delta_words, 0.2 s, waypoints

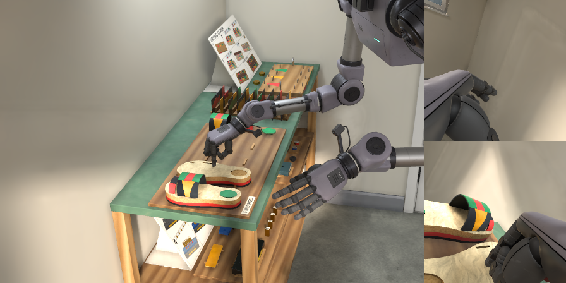R -51 936 1641, -31 94 -13, -87 -34 -37, 0, tips 21 44 80, 20 47 124, 5 43 75, -11 40 66, -27 38 60. L 134 714 1104, -80 53 28, 41 14 90, 96, tips 15 12 123, 26 -105 124, 5 -106 125, -16 -106 122, -40 -102 103. Base. Camera 1010, -3 46 89, 100 6 0

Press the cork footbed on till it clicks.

R right 1 down 9 tipaway 0t500500500i500500500m500500500r500499501l500500500 L up 1 B500500500
